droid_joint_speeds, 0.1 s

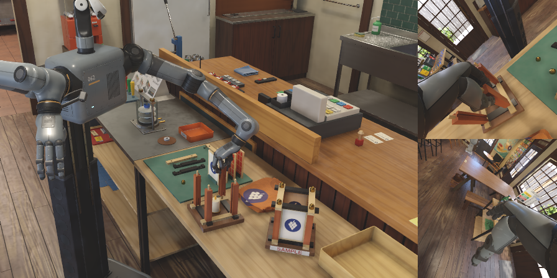R joints 74 133 -68 114 -94 71 -124, 418 -505 553, 0 0 -100, 64 -77 0, 96, tips 17 -13 122, 29 106 123, 6 107 125, -18 107 121. L joints 50 49 -67 49 -66 86 52, 527 252 190, -1 1 -100, 61 79 0, 19, tips 17 -28 123, 25 -63 125, 6 -64 124, -14 -43 56. Torso joints 890. Base. Camera 1274 -1203 1149, -44 78 -45, 87 50 2

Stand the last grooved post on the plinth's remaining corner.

[-0.01, -0.04, -0.02, -0.06, -0.01, -0.02, -0.02, 0.00, 0.000, 0.000, 0.000, 0.000, 0.000, 0.000, 0.000, 0.000, 0.000, 0.000, 0.000, 0.000, 0.03, -0.04, -0.01, -0.05, -0.01, 0.01, 0.00, 0.96, 0.000, 0.000, 0.000, 0.000, 0.000, 0.000, 0.000, 0.000, 0.000, 0.000, 0.000, 0.000, 0.000, 0.000, 0.000, 0.00]
